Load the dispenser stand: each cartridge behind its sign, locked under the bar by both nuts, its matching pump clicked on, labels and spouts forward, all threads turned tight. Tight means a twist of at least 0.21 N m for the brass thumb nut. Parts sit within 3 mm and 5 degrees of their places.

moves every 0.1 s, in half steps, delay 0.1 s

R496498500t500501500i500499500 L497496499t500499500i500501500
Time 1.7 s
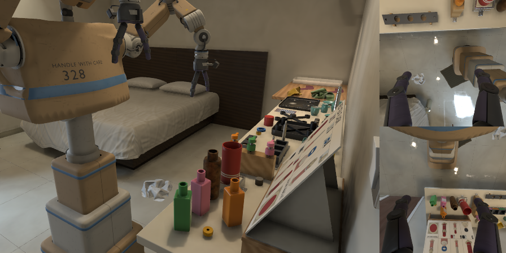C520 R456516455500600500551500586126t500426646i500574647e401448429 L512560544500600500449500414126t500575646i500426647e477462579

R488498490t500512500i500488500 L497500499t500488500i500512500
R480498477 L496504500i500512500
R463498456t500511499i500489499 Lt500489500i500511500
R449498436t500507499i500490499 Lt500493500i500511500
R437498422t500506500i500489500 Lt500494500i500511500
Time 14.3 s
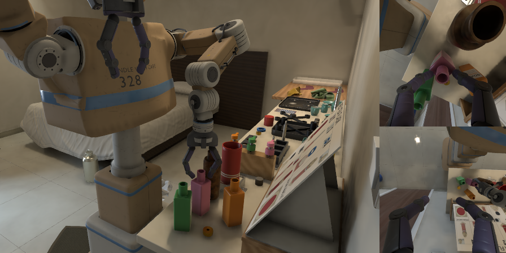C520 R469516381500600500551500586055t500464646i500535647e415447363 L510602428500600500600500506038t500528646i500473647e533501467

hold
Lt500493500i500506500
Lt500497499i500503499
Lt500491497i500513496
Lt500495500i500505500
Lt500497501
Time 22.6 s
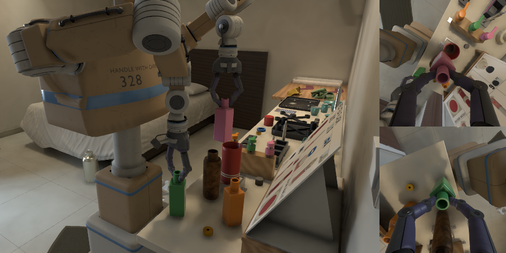C520 R492599424500600500438500578019t500481645i500517645e483495384 L531552463500600500600500506019t500518645i500483645e543466513

R503410501 L577496567e500498573
R503394501 L589496577500494500500e500506578
R503390501 L592496580500492500500e503516570
R502386499 L595496580501492497500e502520564
R502386499 L598496581501492497500e500518551
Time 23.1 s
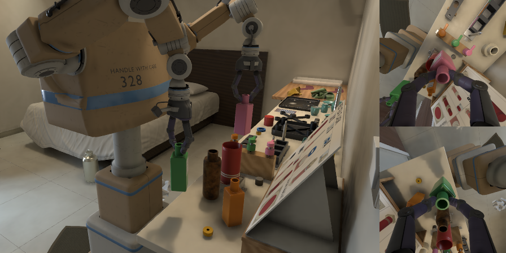C520 R493575425501600500438500579019t500481645i500517645e476478381 L554552482498600499599502511019t500518645i500483645e544468532

R502400499 L596496582501492497500
R500418500 L596496582503492496500
R500442500 L598496581503492496500
R500464500 L596498578501492497500
R497480499 L593512577501492497500
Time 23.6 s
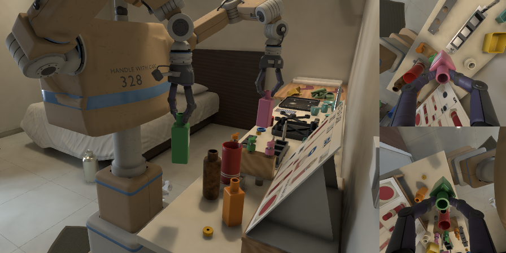C520 R494554425500600500438500579019t500481645i500517645e466464380 L580553504499600499598501518019t500518645i500483645e544473543

L584534572503492496500
L561570552503492496500
L538600533503494496500
L516612514501494497500e530576501
L504604503e524578504
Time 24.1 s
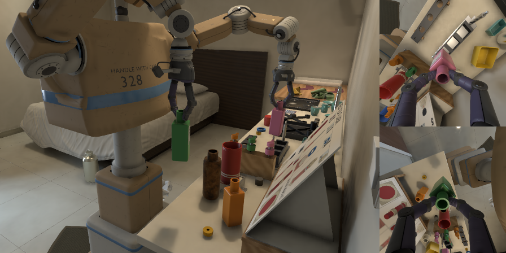C520 R494552425500600500438500579019t500481645i500517645e466463380 L597571518499600500597501525019t500518645i500483645e549484541

L497578499e515560504
L496550497501498497500e510540497
L496524495e506522495
L496508497e504508494
L497498499499500498500
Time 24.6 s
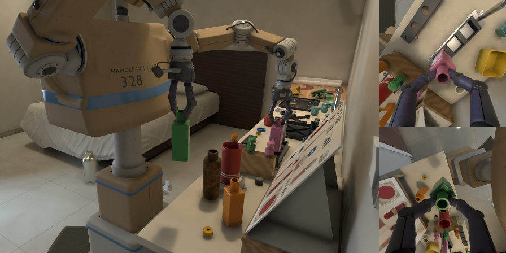C520 R494552425500600500438500579019t500481645i500517645e465463380 L597587518499600501596500527019t500518645i500482645e553497542

hold
hold
hold
hold
L495494498
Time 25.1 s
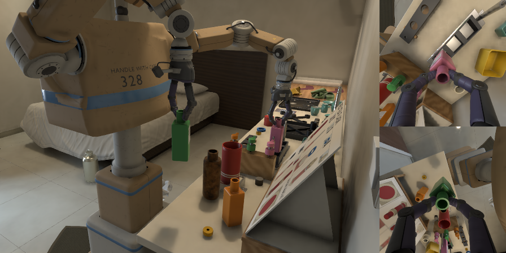C520 R494552425500600500438500579019t500481645i500517645e466463380 L598587518500600500596500527019t500518645i500482645e553497543

hold
hold
L496494500
hold
hold
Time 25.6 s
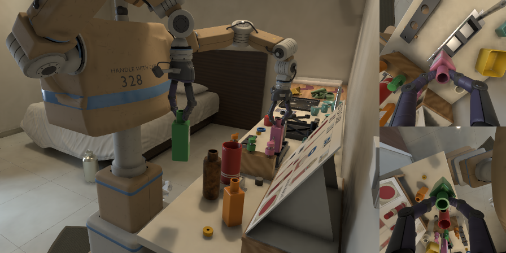C520 R494552425500600500438500579019t500481645i500517645e466463380 L597587518500600500596500527019t500518645i500482645e553497543

L497508499498500501500
L498520501e505526497
L496528502
L496528500
L495532498499500498500
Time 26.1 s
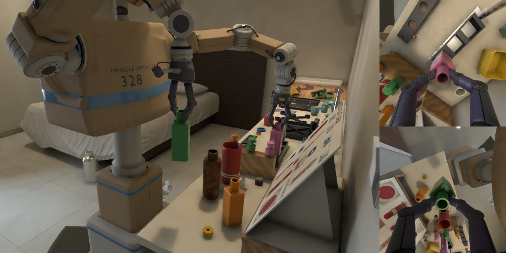C520 R494552425500600500438500579019t500481645i500517645e466463380 L598593518499600499596501527019t500518645i500482645e554501543

L496532497
L496524500
L496514500e502524495
L496504500e500518496
Le502508495
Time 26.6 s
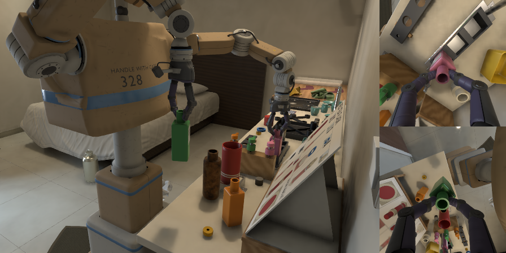C520 R494552425500600500438500579019t500481645i500517645e466463380 L598600518500600499596500527019t500518645i500482645e554506542

hold
hold
Lt500486495i500522490
L496498500t500495499i500508498
Lt500501500i500499500
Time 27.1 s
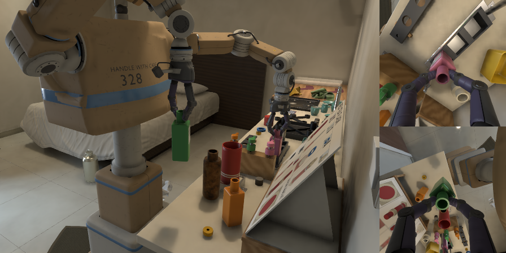C520 R494552425500600500438500579019t500481645i500517645e466463380 L598600518500600499596500527019t500518645i500482645e554506543

Lt500503500i500497500
Lt500505500i500495500
Lt500507500i500493500
Lt500506501i500494501
hold
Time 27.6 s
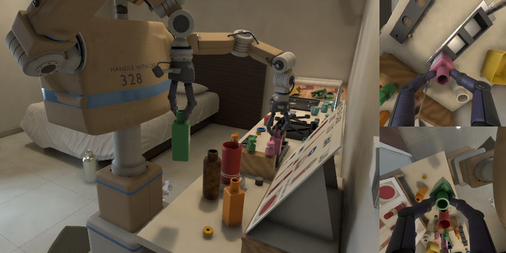C520 R494552425500600500438500579019t500481645i500517645e466463380 L597600518500600499596500527033t500525645i500476646e554507543

hold
hold
R489496483 L497474499i500499500
R481496465 L495450498
R468496440 L488420488500504500500
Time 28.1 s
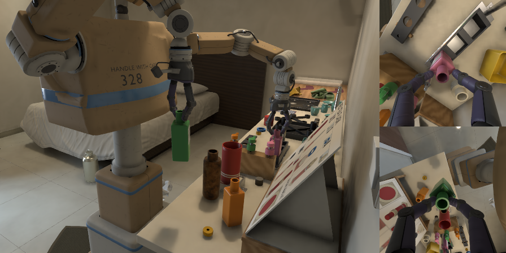C520 R493552423500600500438500579019t500481645i500517645e466463379 L598597518500600499596500527038t500528646i500474647e554506543

R460498422e456500437 L480404472500508500500
R454498407 L461418439500514500500e497452484
R452496401498500501500 L441448411503516501500e501456466
R456496410 L432474397503518501500e507470454
R462496427 L429492392501522502500
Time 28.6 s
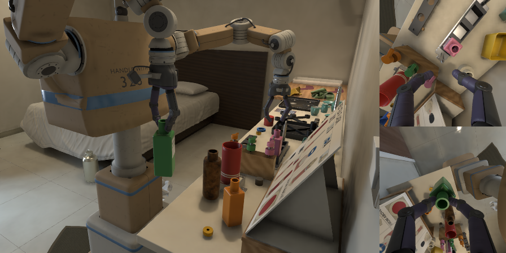C520 R483552400500600500438500579019t500481645i500517645e452463361 L589579503501600500599499516038t500528646i500473647e553494542

R474496451 L430498394499522503500e510484433
R483496470 L429498392498524501500e507480423
L430498394498524501500e504486418
R496496497 L430498394498524501500
L429498390498526501500
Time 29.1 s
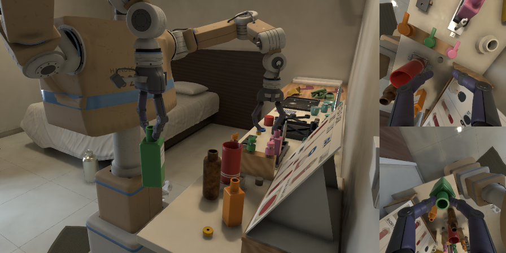C520 R478552390500600500438500578019t500481645i500517645e443464352 L571579475500600500600500495038t500528646i500473647e555490525

L429498390500526500500
L429496392500524500500
L430496394500522500500
R496496502 L430498394498522501500
L430498394498522501500e450502393
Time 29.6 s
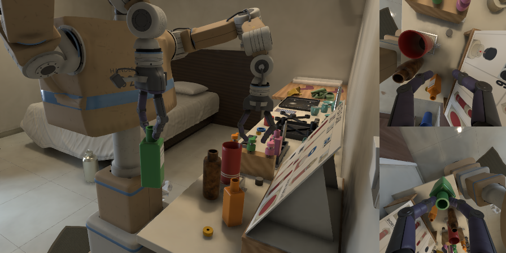C520 R478552390500600500438500579019t500481645i500517645e443464352 L553579445501600501596500473038t500528646i500473647e551490498

L431498391498522501500
L434504397500520500500
L442528413500516500500
L456552433497514499500
L474556461
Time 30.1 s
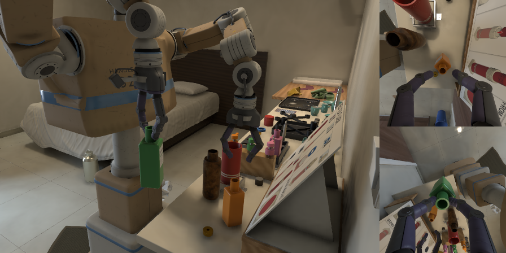C520 R478552390500600500438500579019t500481645i500517645e443464352 L536583418500600501590501456038t500528646i500473647e535493471

L490544489
L499526503
L500512504
hold
L499498503500500500500
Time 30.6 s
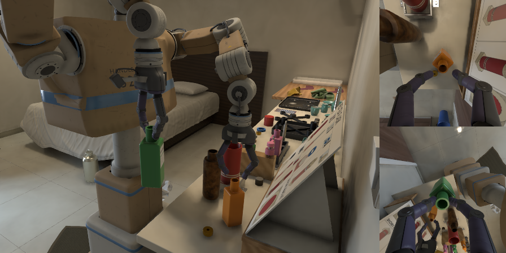C520 R478552390500600500438500579019t500481645i500517645e443464352 L534592415500600500589500454038t500528646i500473647e531500465

hold
hold
hold
hold
R500496504 L499498507
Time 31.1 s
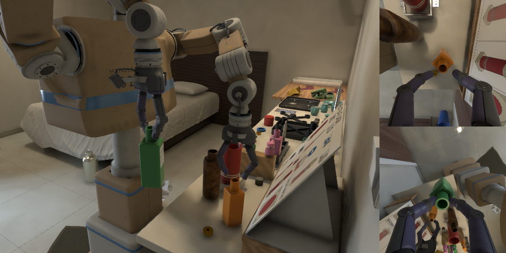C520 R478552390500600500438500579019t500481645i500517645e443464352 L534592415500600500589500454038t500528646i500473647e530501465

R501496506 L502498508
L502498508
hold
hold
hold
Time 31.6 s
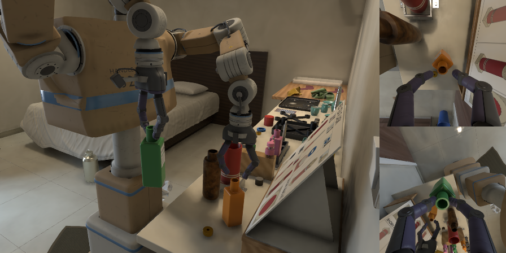C520 R479552390500600500438500579019t500481645i500517645e444464352 L535592415500600500589500454038t500528646i500473647e531500466

L497510504
L497524504500498500500
L498532505
L500530504
L500526504
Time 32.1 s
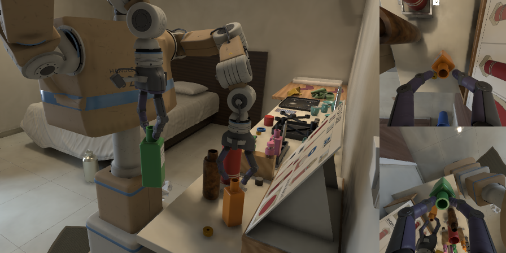C520 R478552390500600500438500579019t500481645i500517645e444464352 L534598416500600501589500455038t500528646i500473647e531504465

L499520503
L499510503
hold
hold
hold
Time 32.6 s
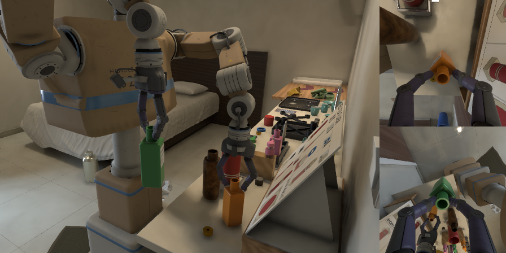C520 R478552390500600500438500579019t500481645i500517645e444464352 L534602415500600500589500455038t500528646i500473647e530507464

Lt500488500i500511500
Lt500495499i500508499
Lt500496500i500504500
Lt500498500i500505500
Lt500493498i500509497
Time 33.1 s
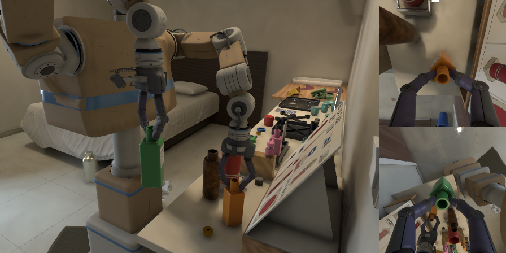C520 R478552390500600500438500579019t500481645i500517645e444464352 L534602415500600500589500455025t500521646i500480646e530507464

Lt500485495i500521492
Lt500479491i500530485
Lt500480491
Lt500479491i500530485
hold
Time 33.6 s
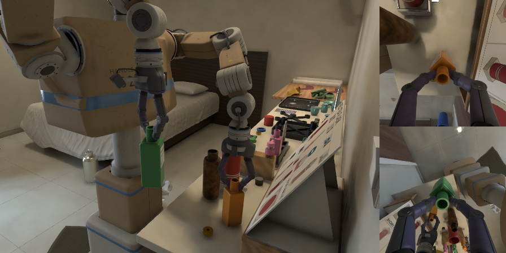C520 R478552390500600500438500579019t500481645i500517645e444464352 L534602415500600500589500455019t500518645i500482646e530507464

hold
L498476505
L498452505
R498496505 L500420504
L499396503
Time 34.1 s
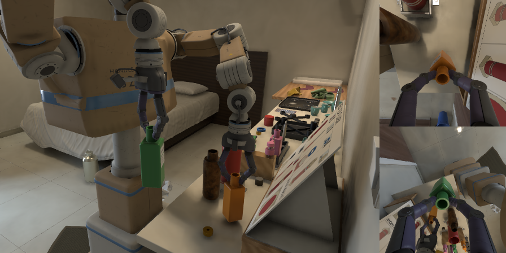C520 R478552390500600500438500579019t500481645i500517645e444464352 L534596416500600500589500455019t500518645i500482646e531504465

L499380503
R502496504500498500500 L498378505
R518496505500486500500 L498376514e484418521
R536496509500468500500 L501382529e483408533
R555496513500442500500t500519492i500471486 L508404561e507418559
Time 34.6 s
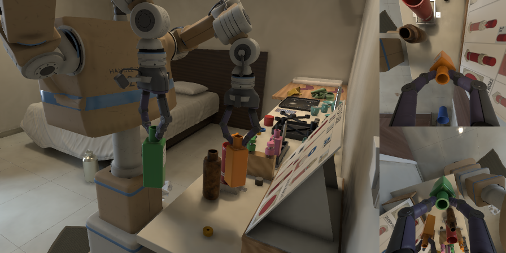C520 R481552390500600500433500574019t500481645i500517645e445464353 L534565417500600500589499455019t500518645i500482646e530485470

R569496513499420498500 L509426591e527428587
R574496515499408498500 L512460615e542450604
R571496514499400498500 L511484624501500502500e548472608
R571496512499398498500 L510496615e543488601
R570496510499396498500 L505496598
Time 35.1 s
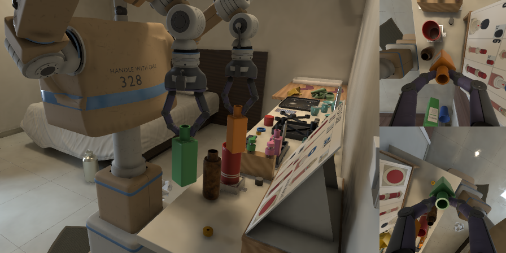C520 R499553394499600500400499505019t500481645i500517645e455464362 L537552442500600499589499455019t500518645i500482646e537468493

R568496511501398497500 L503498570
R571496510501398497500 L501498544
R571496510501408497500 L501498520
R564496509499420498500
R547496506499444498500
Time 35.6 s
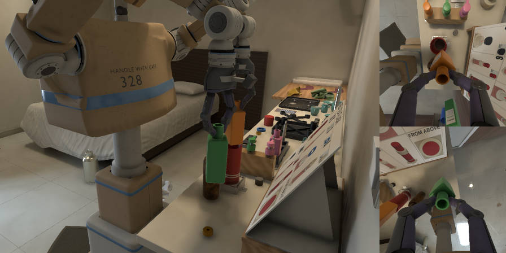C520 R519553396499600500432500427019t500481645i500517645e466465377 L539552456500600500589500455019t500518645i500482646e542467508

R531496505501466497500
R512496503501484497500
hold
L496496500
hold
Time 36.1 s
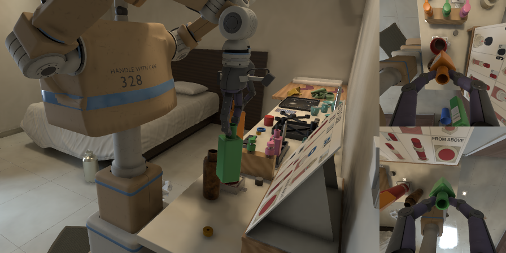C520 R525553397500600500451500413019t500481645i500517645e470466384 L539552456500600500589500455019t500518645i500482646e542467508

hold
hold
R495496498 L495496498
R494496496 L494496496
hold
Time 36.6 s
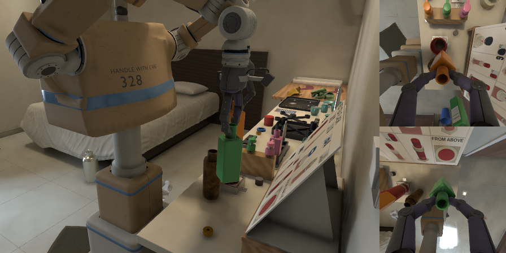C520 R525553397500600500451500413019t500481645i500517645e469466384 L539552455500600500589500455019t500518645i500482646e542467508

hold
hold
hold
B501502501
B502508503
